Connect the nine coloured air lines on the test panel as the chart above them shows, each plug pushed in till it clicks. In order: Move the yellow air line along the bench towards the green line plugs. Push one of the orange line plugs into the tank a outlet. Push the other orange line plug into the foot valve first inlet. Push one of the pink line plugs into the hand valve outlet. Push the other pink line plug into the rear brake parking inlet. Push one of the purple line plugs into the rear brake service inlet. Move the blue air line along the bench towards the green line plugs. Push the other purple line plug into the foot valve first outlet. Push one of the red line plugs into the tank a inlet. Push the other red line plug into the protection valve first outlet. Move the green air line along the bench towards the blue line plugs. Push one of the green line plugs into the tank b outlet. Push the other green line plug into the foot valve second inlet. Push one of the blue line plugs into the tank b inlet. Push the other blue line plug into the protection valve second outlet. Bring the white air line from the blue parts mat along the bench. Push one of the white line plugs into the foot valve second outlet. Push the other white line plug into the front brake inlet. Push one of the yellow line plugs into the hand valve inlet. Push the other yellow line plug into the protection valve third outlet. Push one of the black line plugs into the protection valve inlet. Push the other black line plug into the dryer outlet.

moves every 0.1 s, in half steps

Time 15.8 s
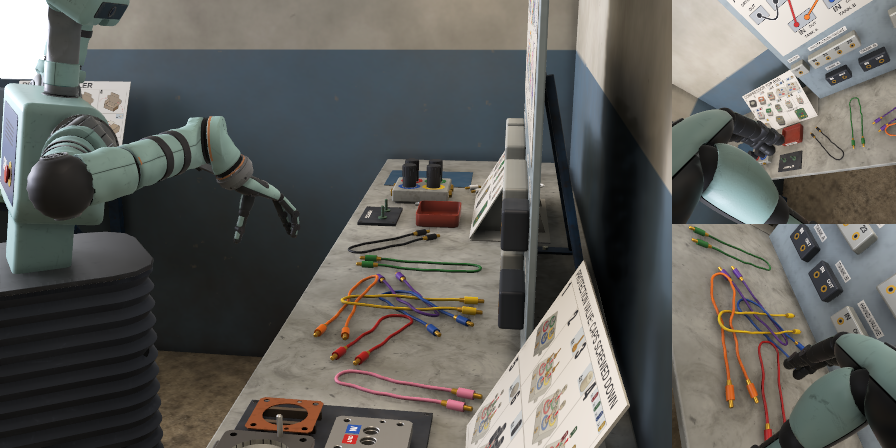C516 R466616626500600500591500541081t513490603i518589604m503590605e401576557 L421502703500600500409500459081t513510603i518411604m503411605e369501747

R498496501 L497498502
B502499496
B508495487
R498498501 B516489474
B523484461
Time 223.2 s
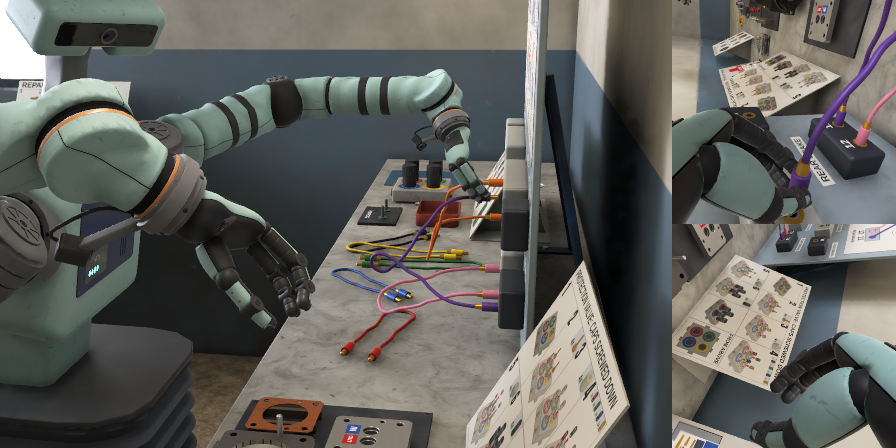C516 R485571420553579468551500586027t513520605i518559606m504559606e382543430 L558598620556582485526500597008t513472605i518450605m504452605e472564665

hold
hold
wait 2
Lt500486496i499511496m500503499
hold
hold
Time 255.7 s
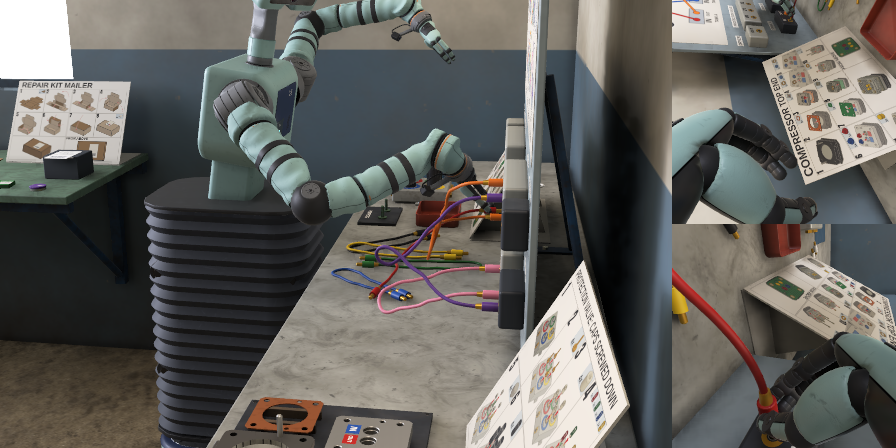C516 R581634730562578489516501599008t512527605i517549606m504547605e485620694 L579571897561579509485500599027t513481604i518441605m503441605e481548930

R508496498t501515495
R508496498
Rt502516495
Rt502518494i500486495m500495498
Rt502520493i500485494
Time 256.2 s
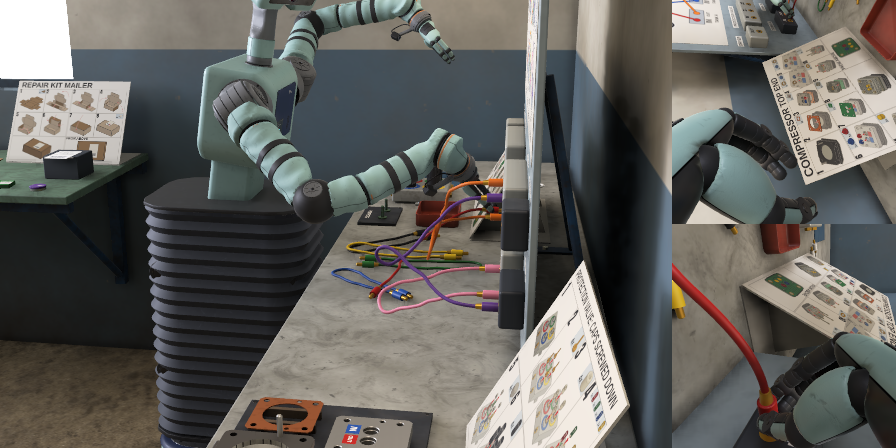C516 R582634730562578489516501599008t512527605i517549606m504547605e487620695 L579571897561579509485500599027t513481604i518441605m503441605e481549930

hold
Ri499484493
R505498497
R510498497
R510498497
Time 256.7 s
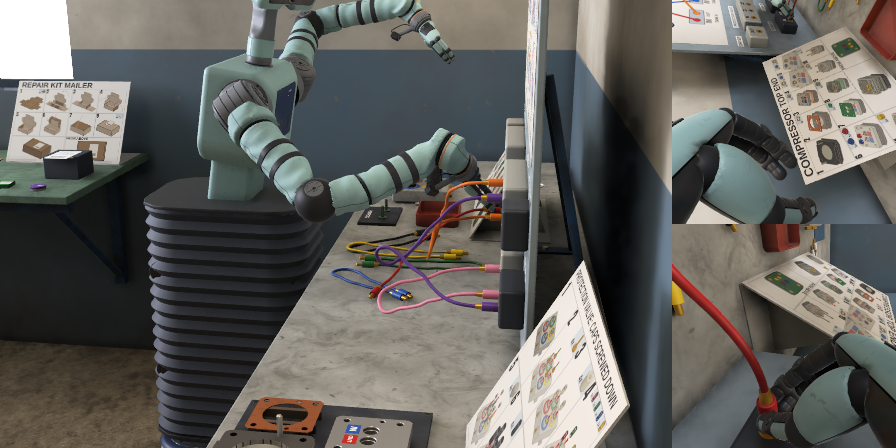C516 R583634730562578489516500599008t512527605i517548606m504547605e487620695 L578571897561579509485500599027t513481604i518441605m503441605e481549930

R510498497
hold
hold
R499498498t500516495i500488496m500496498
R493498500t500505499i500496499m500499500
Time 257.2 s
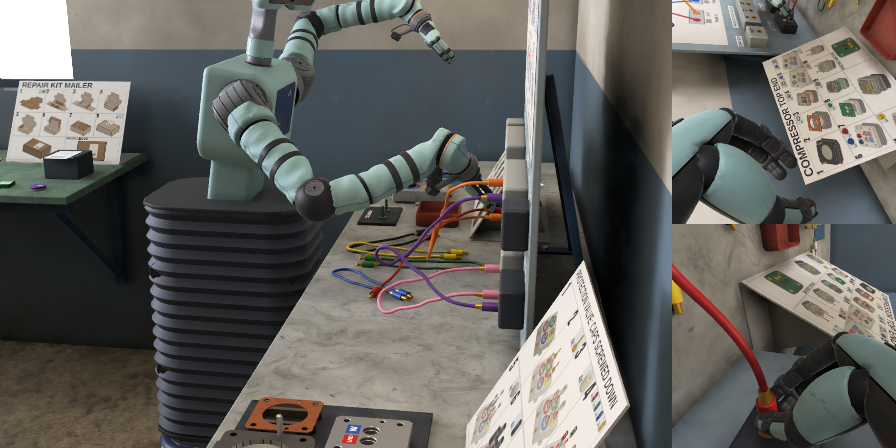C516 R584634730562578489516501599008t513527605i517549606m503547605e488619696 L578571897561579509485500599027t513481604i518441605m503441605e481549930

R487500501501502497500t500499500i500501500m500501500
R480502502500504496500m500502500
R478502502500504496500t501499500i500502500m500503500
R482502501500504496500t501498500i500502500m500503500
Rt501495500i500507500m500507500
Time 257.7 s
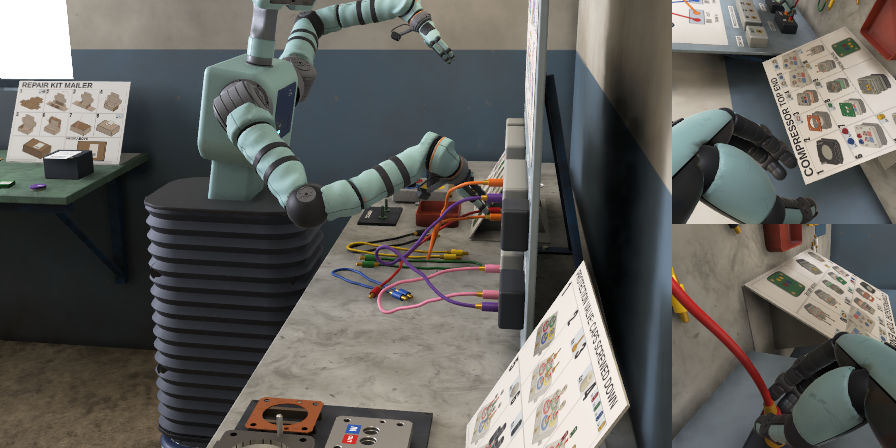C516 R580635731564576487520500598014t513524605i517552606m503550605e483622694 L578571897561579509485500599027t513481604i518441605m503441605e481548930

Ri500506499m500508499
Rt500498500m500506500
Ri501502499m500502500
Rt500506500i501496500m500498501
Rt500508499m500495500
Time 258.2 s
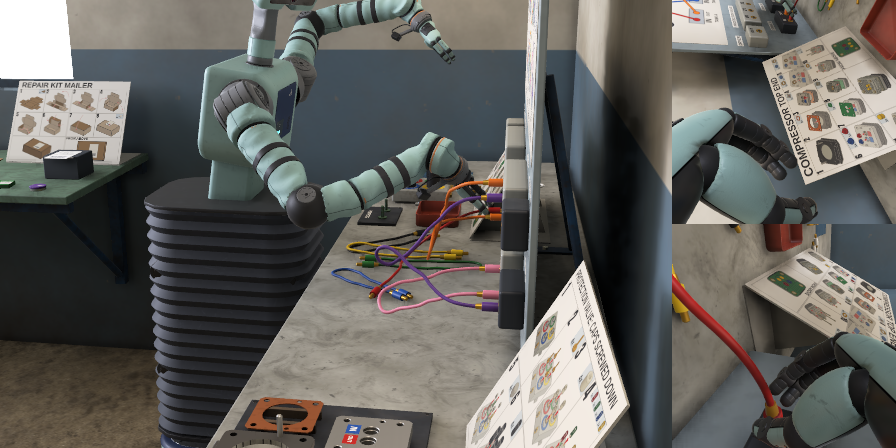C516 R580635730564576487520500598019t513524605i518555605m503556605e483622694 L579571897561579509485500599027t513481604i518441605m503441605e481548930

Ri500495500m500495500
Rt500506500i500494500m500494500
Ri500495500m500495500
Rt500499500i500495500m500495500
Ri500494500m500500499
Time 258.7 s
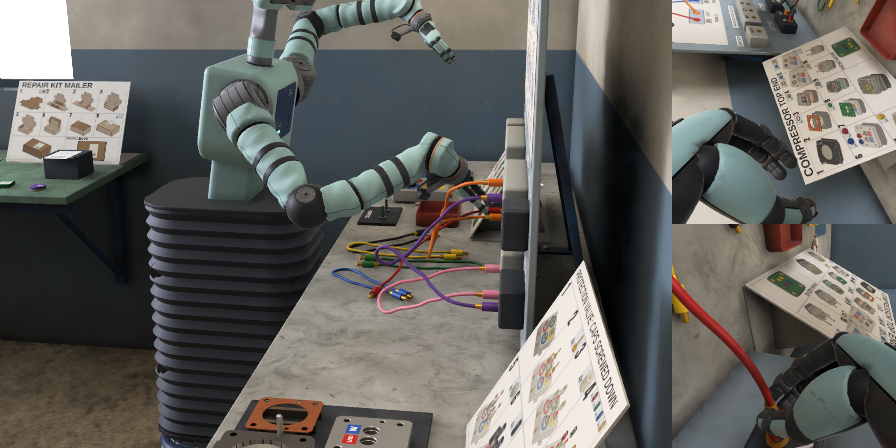C516 R580635730564576487520500598008t513529605i518548606m503550606e483622694 L579571897561579509485500599027t513481604i518441605m503441605e481549930

Ri500494499m500500499
Rt500505499i500498499m500498499
Rt500510497i499497498m500496499
Rt500511497i499497498m500496499
Ri499495498m500496499
Rt501510497i500494498
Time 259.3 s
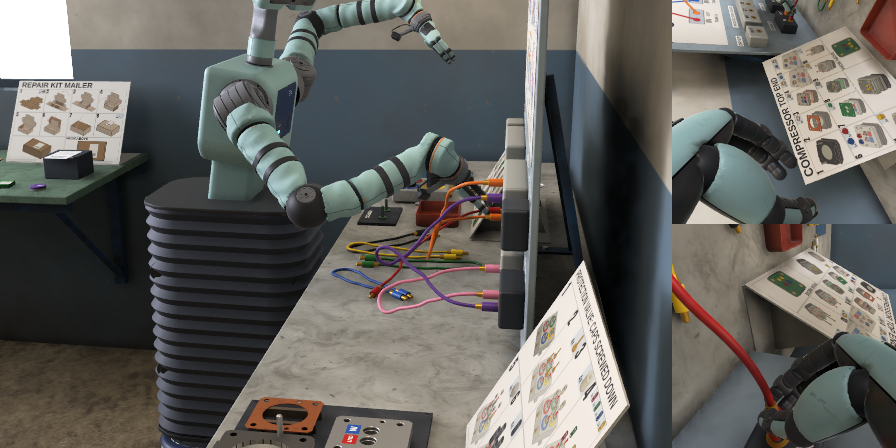C516 R580635730564576487520500598006t513529604i518546605m503549605e483622694 L579571897561579509485500599027t513481604i518441605m503441605e481549930

hold
Rt501510497
Rt501511497m501495498
Ri499494497
Ri499493497
R499494498t501512496
R502492499
R503494498
R507496496t500514495i499492497m500494498
